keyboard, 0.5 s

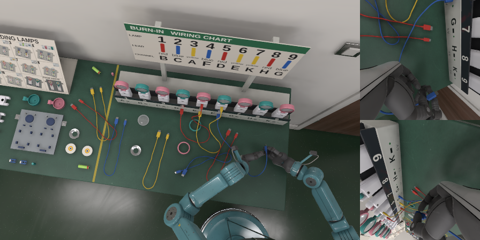R 376 1227 186, -80 -29 53, -25 96 15, 1, tips 18 35 107, 19 58 108, 7 43 67. L 356 1224 163, 91 13 40, 17 -98 -6, 9, tips 17 -30 106, 18 -64 108, 6 -43 74. Base. Camera 1357, 1 97 24, 100 -1 0

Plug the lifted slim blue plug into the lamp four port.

R> f1 w1 q20 l5 x1 L> d1 f2 s1 k1 q6 l6 x1
